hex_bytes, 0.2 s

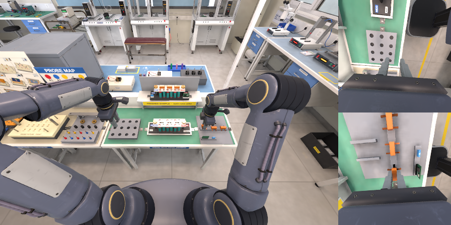R 225 647 436, 0 100 0, 0 0 -100, 12. L -273 511 367, 0 100 0, 0 0 -100, 30. Base. Head 0 50. Camera 698, 0 77 64, 100 0 0

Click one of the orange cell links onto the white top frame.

66D8036A9800800800FF88048007FF800800800BA8800800800800800
